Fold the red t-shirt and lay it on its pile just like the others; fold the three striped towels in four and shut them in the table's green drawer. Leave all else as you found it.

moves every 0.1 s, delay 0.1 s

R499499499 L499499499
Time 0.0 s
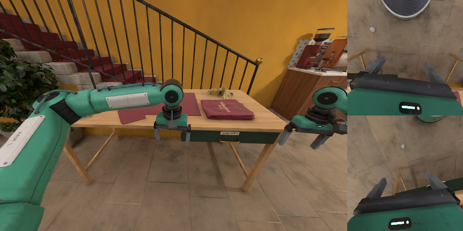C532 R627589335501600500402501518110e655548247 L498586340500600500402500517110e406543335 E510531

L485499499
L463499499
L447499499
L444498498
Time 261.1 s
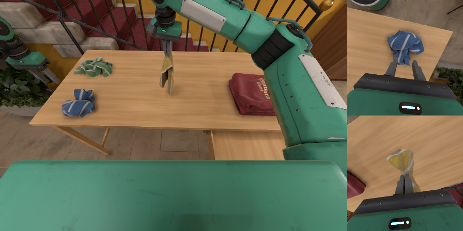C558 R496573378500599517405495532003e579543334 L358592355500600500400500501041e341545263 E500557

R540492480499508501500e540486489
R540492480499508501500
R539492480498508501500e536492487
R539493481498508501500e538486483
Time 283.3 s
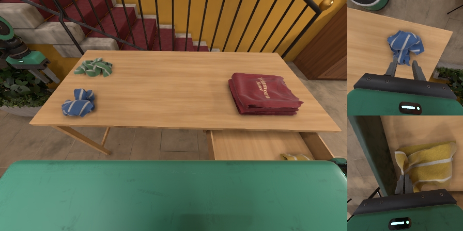C558 R668654256499598478503522597003e650551191 L357592356500600501400500501041e340545265 E500557

hold
hold
hold
R500483495498500500500
R500466491496500500500e493492487
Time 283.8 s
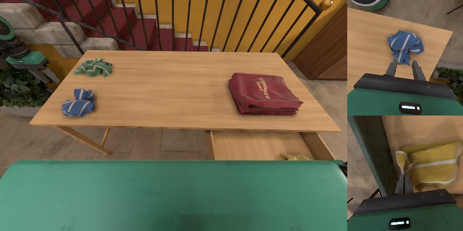C558 R668655255499597477503523597003e650551191 L357592356500600501400500501041e340545265 E500557

R500460488495500500500e492491486
R500460488494500500500e493493489
R500460489494500500500
R500461489494500501500
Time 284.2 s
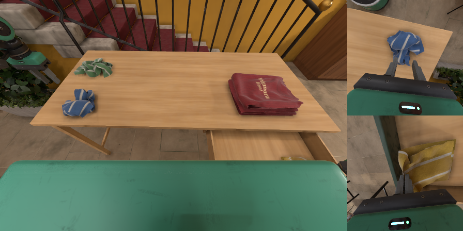C558 R668639251500596471503529596003e647548185 L357592356500600501400500501041e340545265 E500557

R500464487494500501500
R500467485495500500500e493492490
R499468485495500500500e493494490
R500468485495500500500e494489494
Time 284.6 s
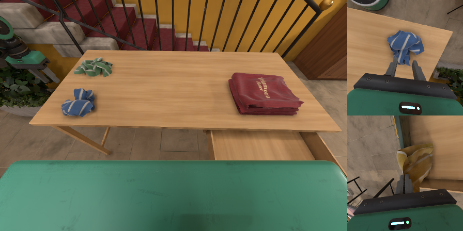C558 R668622245500593463503537593003e643543179 L357592356500600501400500501041e340545265 E500557

R500468485495500500500e493478495
R500468485495500500500e493467500
R500468485495500501500e492464501
R499469485496500501500e490467500
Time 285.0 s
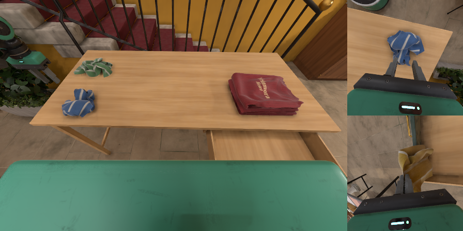C558 R668609240500590457503543590003e640534178 L357592356500600501400500501041e340545265 E500557

R500475484496501500500e489470499
R500482483496500500500e489477496
R500485483497500500500
R500485482497500500500
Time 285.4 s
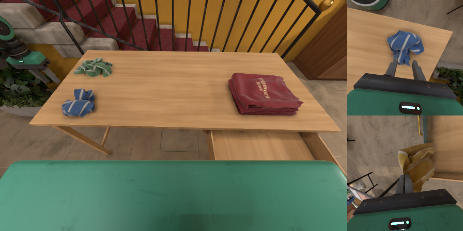C558 R668598232499587451503549587003e634521176 L357592356500600501400500501041e340545265 E500557

R500485481497500500500
R500485482497500500500
R500485482497500500500
R500487484497500500500e489485497
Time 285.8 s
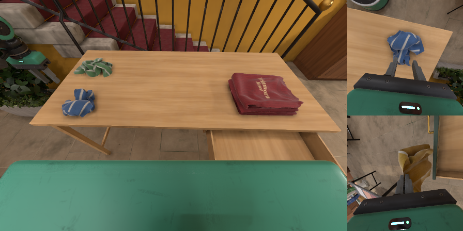C558 R668591225499585447503553585003e629516173 L357592356500600501400500501041e340545265 E500557

R500498489e493482504
R500511496e501491506
R500517499
R501518499
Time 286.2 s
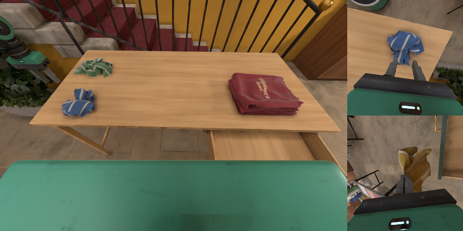C558 R668593221499584445503555584003e629513175 L357592356500600500400500501041e340545265 E500557

R500518498
R499516499
R500510499
R500503499
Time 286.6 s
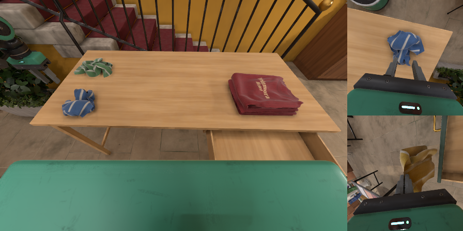C558 R668600221499584445503555584003e630514176 L357592356500600501400500501041e340545265 E500557

hold
hold
hold
hold
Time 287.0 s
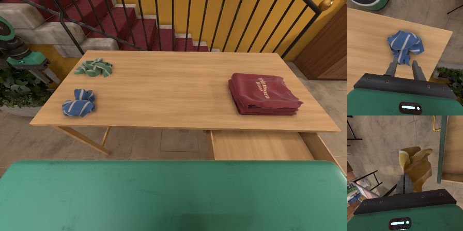C558 R668600221499584445503555584003e630514176 L357592356500600501400500501041e340545265 E500557

hold
hold
hold
hold
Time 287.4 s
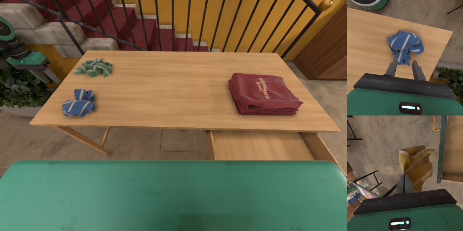C558 R668600221499584446503554584003e630514176 L357592356500600501400500501041e340545265 E500557

hold
hold
hold
hold
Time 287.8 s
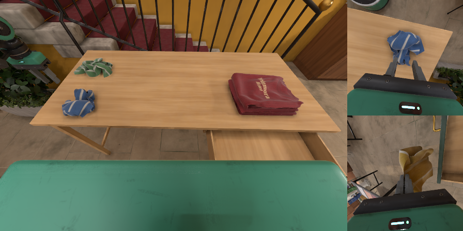C558 R668600221499584446503554584003e630514176 L357592356500600501400500501041e340545265 E500557

hold
hold
hold
hold
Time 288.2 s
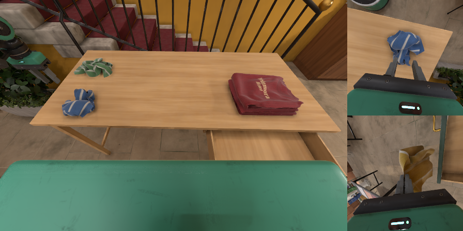C558 R668600221499584446503554584003e630514176 L357592356500600501400500501041e340545265 E500557

hold
hold
hold
hold
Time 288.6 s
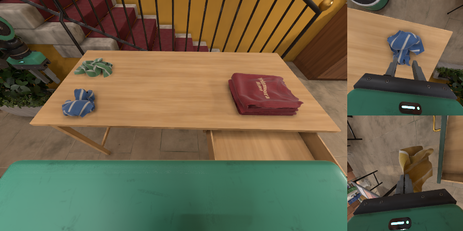C558 R668600221499584446503554584003e630514176 L357592356500600501400500501041e340545265 E500557

hold
hold
hold
hold
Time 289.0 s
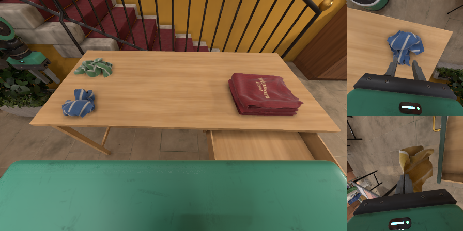C558 R668600221499584446503554584003e630514176 L357592356500600501400500501041e340545265 E500557

hold
hold
hold
hold
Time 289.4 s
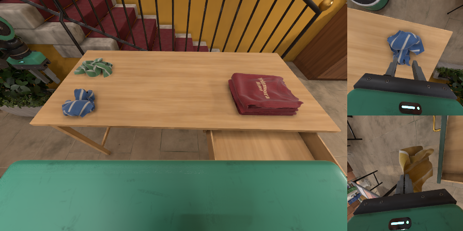C558 R668600221499584446503554584003e630514176 L357592356500600501400500501041e340545265 E500557

hold
hold
hold
hold
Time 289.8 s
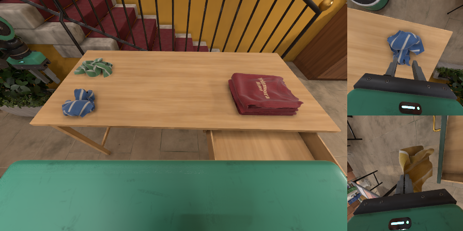C558 R668600221499584446503554584003e630514176 L357592356500600501400500501041e340545265 E500557

hold
hold
hold
hold
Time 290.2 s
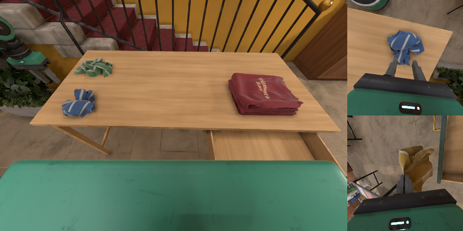C558 R668600221499584446503554584003e630514176 L357592356500600501400500501041e340545265 E500557

hold
R500506506502500500500
R501513512503500500500
R501515514503500500500
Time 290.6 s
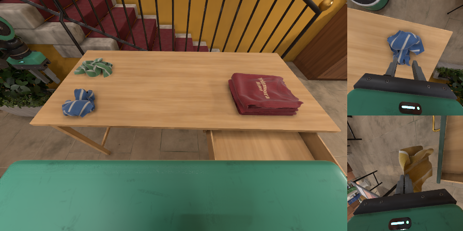C558 R668601222499584446503554584003e631515176 L357592356500600501400500501041e340545265 E500557

R501515514504500500500
R500515514504500500500
R500515515505500500500e508511504
R500515519507500500500e509515505
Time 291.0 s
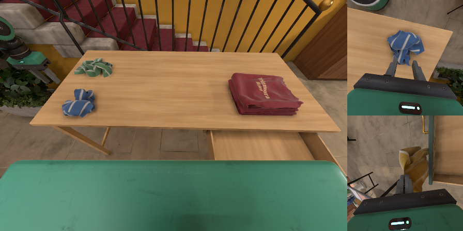C558 R668608229499587451503549587003e635519179 L357592356500600500400500501041e340545265 E500557

R501516523508500499500e509515504
R500517526509500499500
R500517526509500500500
R500516526510500500500
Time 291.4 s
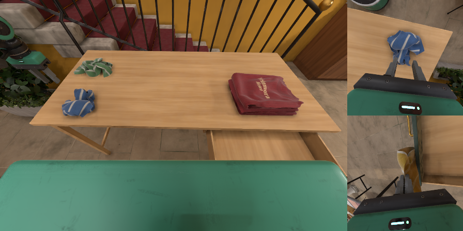C558 R668616240500593463503537593003e640526182 L357592356500600501400500501041e340545265 E500557

R501516526510500500500
R501517526509500500500
R501517526509500500500e508515505
R500518524510500499500
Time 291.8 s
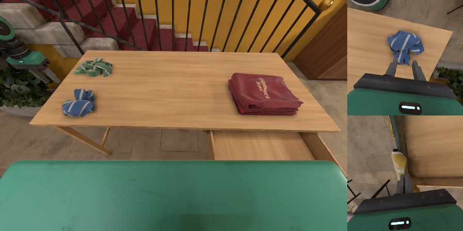C558 R668624252499597476503524597003e644532185 L357592356500600501400500501041e340545265 E500557

R500520523511500499500
R500521522511500500500
R501520521511500500500
R501520521511500499500
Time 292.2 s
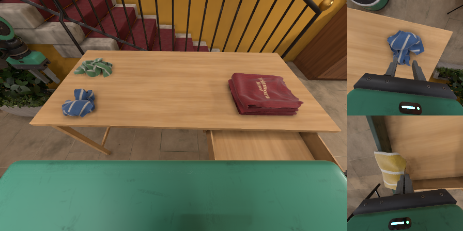C558 R668632261500599489503511599003e646536187 L357592356500600501400500501041e340545265 E500557

R500520522511500499500
R500520522511500500500e505514505
R500520521510500500500
R501518518509500499500
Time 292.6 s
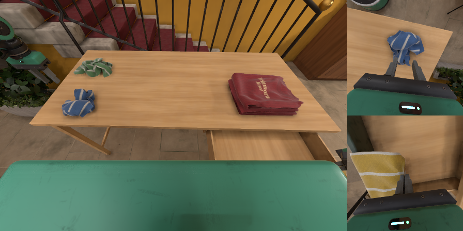C558 R669641271500600505503495600003e649541190 L357592356500600501400500501041e340545265 E500557

R500515516508500499500
R500513515508500500500
R500513514507500500500
R500513514507500500500
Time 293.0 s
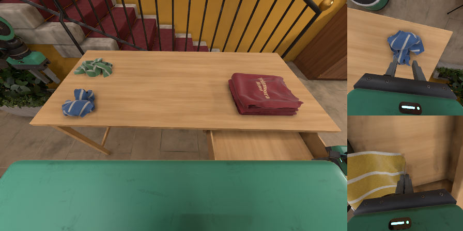C558 R669649279500599517503483598003e651545193 L357592356500600500400500501041e340545265 E500557

R500513515507500500500
R501513515507500499500
R500513514507500499500e504508508
R500511513506500500500e503510506
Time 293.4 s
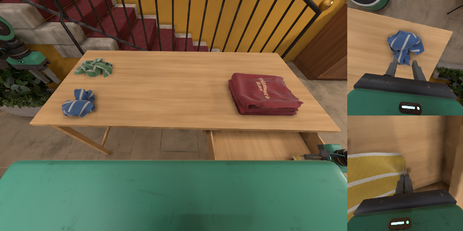C558 R669655287501596528503472596003e653548198 L357592356500600500400500501041e340545265 E500557

R500509513506500500500e504508510
R500508512505500500500
R500508512505500500500
R501509513505500500500
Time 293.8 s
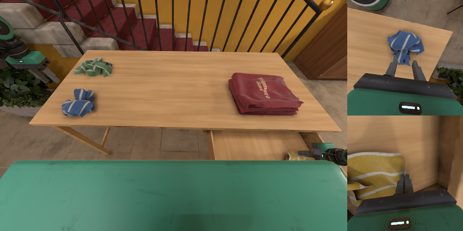C558 R669659292500594535503465594003e654550201 L357592356500600501400500501041e340545265 E500557

R501508511504500499500
R500504507503500499500
hold
hold
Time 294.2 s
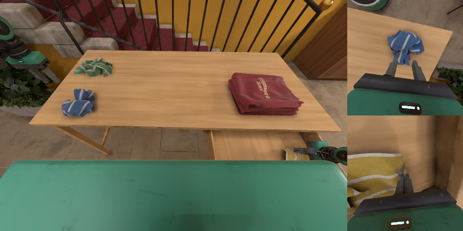C558 R669663297501591541503459591003e656552205 L357592356500600500400500501041e340545265 E500557

hold
R500488494496500500500
R500477488492500501500
R501473485491500501500e494493483
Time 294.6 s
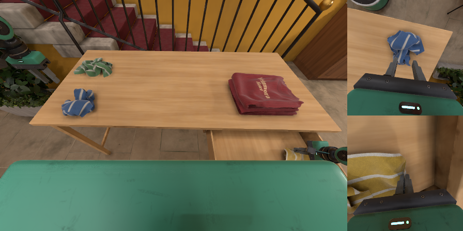C558 R669659295501593537503463593003e655550202 L357592356500600500400500501041e340545265 E500557

R501473486491500500500e495496488
R501473487491500500500e496493491
R500473487491500500500e496493491
R500475485491500501500e496494491
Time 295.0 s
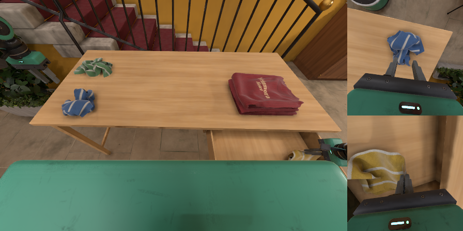C558 R670649290501597525503475597003e653548198 L357592356500600500400500501041e340545265 E500557

R500478483491500501500
R500479482491500500500
R499479483491500500500
R499479483491500501500
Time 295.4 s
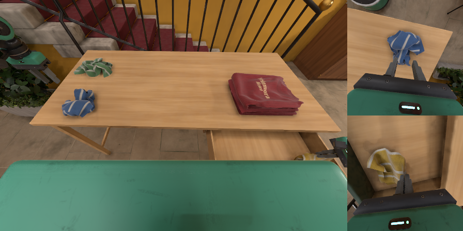C558 R670639283500599512503488599003e651545194 L357592356500600501400500501041e340545265 E500557

R499479483491500501500
R500482484492500500500
R500486486493500500500
R499487486493500500500e499498499
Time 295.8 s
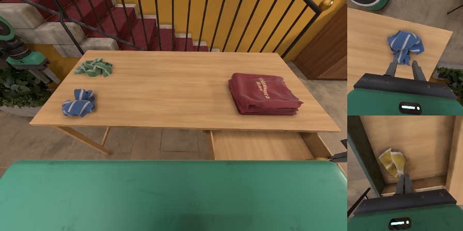C558 R670631276500600499503501600002e650542192 L357592356500600501400500501041e340545265 E500557

R499487486494500500500
R500487486494500500500
R500489487494500500500
R500493492
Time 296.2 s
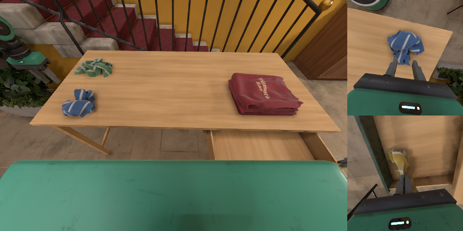C558 R669625270500599489504511599002e649540190 L357592356500600501400500501041e340545265 E500557

R500497497
R500499499499500501500
hold
hold
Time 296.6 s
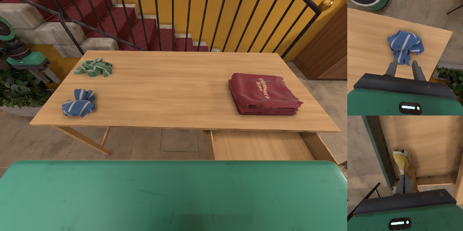C558 R670624269500599486503514599002e649539190 L357592356500600501400500501041e340545265 E500557

hold
hold
hold
hold
